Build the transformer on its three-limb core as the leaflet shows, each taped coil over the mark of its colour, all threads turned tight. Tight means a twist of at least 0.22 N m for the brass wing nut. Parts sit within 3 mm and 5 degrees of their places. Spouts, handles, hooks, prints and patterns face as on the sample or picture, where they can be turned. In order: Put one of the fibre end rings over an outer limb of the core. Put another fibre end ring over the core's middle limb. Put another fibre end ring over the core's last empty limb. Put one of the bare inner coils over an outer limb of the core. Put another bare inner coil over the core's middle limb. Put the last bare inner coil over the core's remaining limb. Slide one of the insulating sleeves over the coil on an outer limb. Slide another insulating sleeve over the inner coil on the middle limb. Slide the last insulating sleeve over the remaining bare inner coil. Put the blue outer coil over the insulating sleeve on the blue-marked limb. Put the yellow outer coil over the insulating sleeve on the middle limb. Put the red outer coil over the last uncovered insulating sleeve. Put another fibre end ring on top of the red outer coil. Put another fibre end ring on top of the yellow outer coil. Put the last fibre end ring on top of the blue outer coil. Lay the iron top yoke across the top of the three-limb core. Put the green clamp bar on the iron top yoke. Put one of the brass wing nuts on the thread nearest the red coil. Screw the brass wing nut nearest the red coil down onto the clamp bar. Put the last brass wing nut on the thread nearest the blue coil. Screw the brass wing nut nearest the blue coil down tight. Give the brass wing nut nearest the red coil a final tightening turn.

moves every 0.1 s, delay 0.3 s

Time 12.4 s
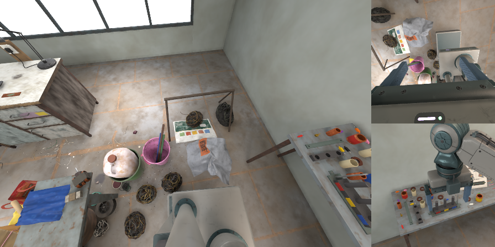C562 R598533266500600500501500400110e545517209 E589562

hold
hold
hold
hold
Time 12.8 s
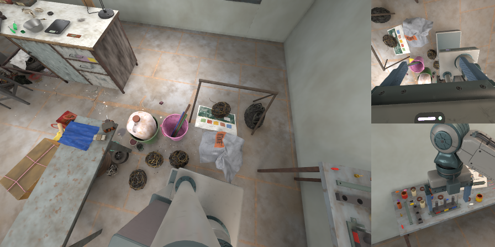C568 R602532234500600500469500405110e533516198 E608568

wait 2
E495499
E478496
E452491
E420485
E390479
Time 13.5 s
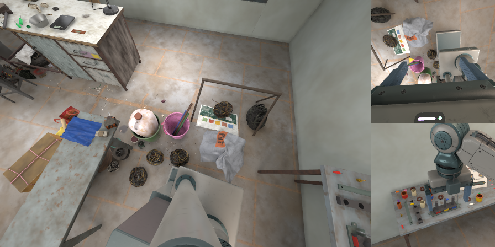C569 R602532232500600500467500406110e533516197 E609569

E363473
E343469
E329467
E323466
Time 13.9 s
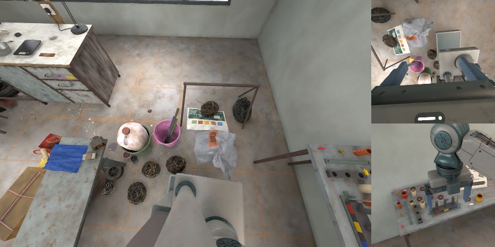C566 R600532258500600500492500400110e543516206 E594566

E324466
E333467
E349471
E372475
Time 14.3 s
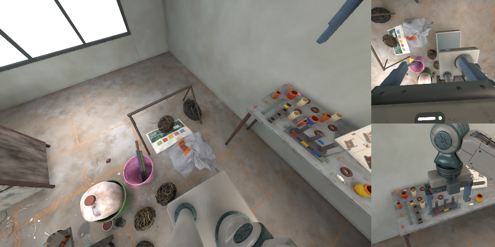C559 R567534315500600500555500417110e554517239 E556559

E401481
E434487
hold
hold
